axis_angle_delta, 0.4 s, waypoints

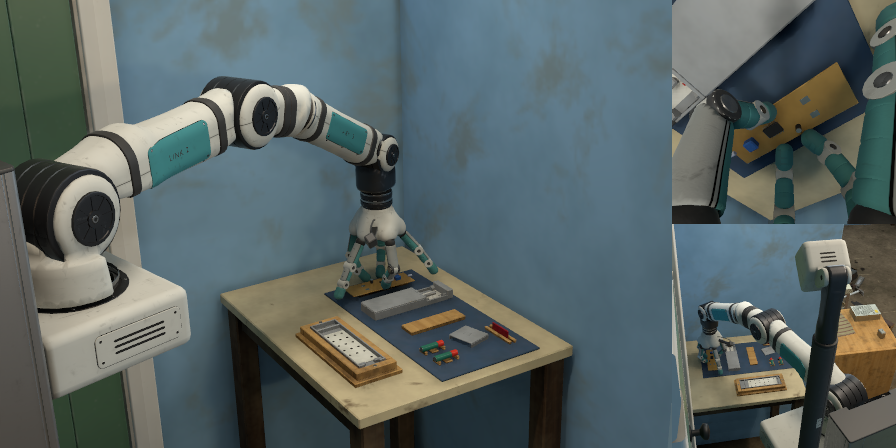R 771 158 24, 1 1 -100, 28 96 1, 35, tips 0 -25 145, 103 -33 138, 15 21 146, -15 21 146, -102 -33 139. Camera -486 -1097 828, 63 69 -36, 72 -69 -4

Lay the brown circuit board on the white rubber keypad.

position: -0.1 -0.1 2.5; rotation: 0.10 -0.64 -0.76 4.6; gripper: 2.0; thumb: 0.0 0.5 -0.2; index: -0.9 0.3 0.6; middle: -0.3 -0.5 -0.2; ring: 0.3 -0.5 -0.2; little: 0.8 0.3 0.5
